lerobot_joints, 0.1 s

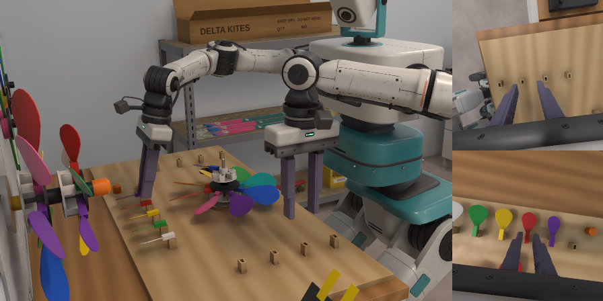R joints 100 2 -102 48 -85 79 -133, 644 -38 73, 24 0 -97, -1 -100 0, 22. L joints 112 61 -98 106 -77 97 -44, 430 300 120, 0 0 -100, 100 0 0, 41. Torso joints 211. Base. Camera 884 1029 533, -37 -87 -33, -91 40 -4
{"right_j1.pos": 100.2, "right_j2.pos": 2.3, "right_j3.pos": -101.8, "right_j4.pos": 48.2, "right_j5.pos": -84.7, "right_j6.pos": 79.0, "right_j7.pos": -133.4, "right_grip.pos": 17, "left_j1.pos": 111.6, "left_j2.pos": 60.5, "left_j3.pos": -98.1, "left_j4.pos": 106.5, "left_j5.pos": -76.8, "left_j6.pos": 97.1, "left_j7.pos": -43.9, "left_grip.pos": 32, "t1.pos": 211.4, "forward.pos": 0.0, "left.pos": 0.0, "turn_left.pos": 0.0}

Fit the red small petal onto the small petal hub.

{"right_j1.pos": 99.9, "right_j2.pos": 2.3, "right_j3.pos": -101.9, "right_j4.pos": 48.4, "right_j5.pos": -84.9, "right_j6.pos": 78.6, "right_j7.pos": -133.1, "right_grip.pos": 17, "left_j1.pos": 111.6, "left_j2.pos": 60.5, "left_j3.pos": -98.1, "left_j4.pos": 106.5, "left_j5.pos": -76.8, "left_j6.pos": 97.1, "left_j7.pos": -43.9, "left_grip.pos": 32, "t1.pos": 211.3, "forward.pos": 0.0, "left.pos": 0.0, "turn_left.pos": 0.0}
